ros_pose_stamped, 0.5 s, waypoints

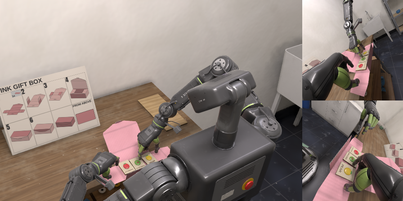R 423 -11 25, -3 -2 -100, 2 100 -2, 45, tips 15 5 125, 15 87 126, 6 44 74, -10 40 66, -21 39 60. L 374 189 80, 22 -37 -90, -43 79 -43, 26, tips 15 -19 124, 15 -75 125, 7 -44 74, -10 -40 67, -21 -40 59. Base. Camera -503 637 1166, 66 -46 -60, -54 -84 5
right_pose: {position: {x: 0.4230, y: -0.0111, z: 0.0251}, orientation: {x: -0.011, y: -1.000, z: 0.011, w: 0.013}}
right_gripper: {position: 0.0454}
right_thumb: {thumb_x: 0.0151, thumb_y: 0.0052, thumb_z: 0.1245}
right_index: {index_x: 0.0151, index_y: 0.0874, index_z: 0.1259}
right_middle: {middle_x: 0.0062, middle_y: 0.0438, middle_z: 0.0739}
right_ring: {ring_x: -0.0101, ring_y: 0.0404, ring_z: 0.0659}
right_little: {little_x: -0.0209, little_y: 0.0392, little_z: 0.0597}
left_pose: {position: {x: 0.3739, y: 0.1890, z: 0.0799}, orientation: {x: -0.244, y: 0.945, z: -0.210, w: 0.064}}
left_gripper: {position: 0.0256}
left_thumb: {thumb_x: 0.0148, thumb_y: -0.0188, thumb_z: 0.1245}
left_index: {index_x: 0.0153, index_y: -0.0752, index_z: 0.1250}
left_middle: {middle_x: 0.0066, middle_y: -0.0436, middle_z: 0.0740}
left_ring: {ring_x: -0.0097, ring_y: -0.0402, ring_z: 0.0666}
left_little: {little_x: -0.0211, little_y: -0.0396, little_z: 0.0593}
base: {forward: 0.0000, left: 0.0000, turn_left: 0.000}

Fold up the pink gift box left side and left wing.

right_pose: {position: {x: 0.4220, y: -0.0137, z: 0.0166}, orientation: {x: -0.011, y: -1.000, z: 0.024, w: 0.015}}
right_gripper: {position: 0.0440}
right_thumb: {thumb_x: 0.0155, thumb_y: 0.0047, thumb_z: 0.1246}
right_index: {index_x: 0.0159, index_y: 0.0846, index_z: 0.1266}
right_middle: {middle_x: 0.0062, middle_y: 0.0439, middle_z: 0.0739}
right_ring: {ring_x: -0.0101, ring_y: 0.0405, ring_z: 0.0658}
right_little: {little_x: -0.0206, little_y: 0.0391, little_z: 0.0594}
left_pose: {position: {x: 0.3851, y: 0.2208, z: 0.0456}, orientation: {x: -0.042, y: 0.980, z: -0.193, w: 0.010}}
left_gripper: {position: 0.0253}
left_thumb: {thumb_x: 0.0149, thumb_y: -0.0188, thumb_z: 0.1245}
left_index: {index_x: 0.0153, index_y: -0.0754, index_z: 0.1255}
left_middle: {middle_x: 0.0066, middle_y: -0.0436, middle_z: 0.0741}
left_ring: {ring_x: -0.0098, ring_y: -0.0410, ring_z: 0.0661}
left_little: {little_x: -0.0210, little_y: -0.0398, little_z: 0.0588}
base: {forward: 0.0000, left: 0.0001, turn_left: 0.000}
